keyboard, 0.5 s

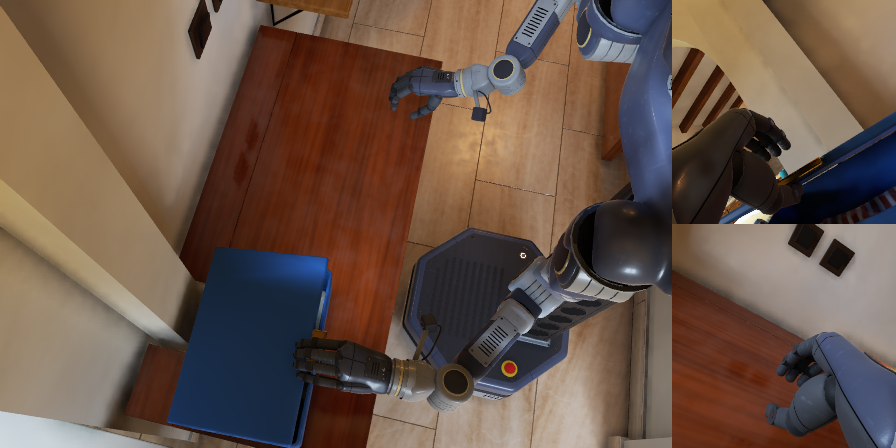R 178 1141 739, -43 90 -6, -87 -40 28, 35, tips 15 22 124, 21 71 125, 4 72 125, -13 72 122, -28 74 109. L -23 1012 171, -84 52 16, 51 85 -10, 40, tips 15 -19 124, 21 -74 125, 4 -74 125, -12 -75 122, -28 -77 110. Base. Camera 1233, 2 93 37, 100 -2 0

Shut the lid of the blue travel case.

R> x1 L> d9 f23 j1 x1
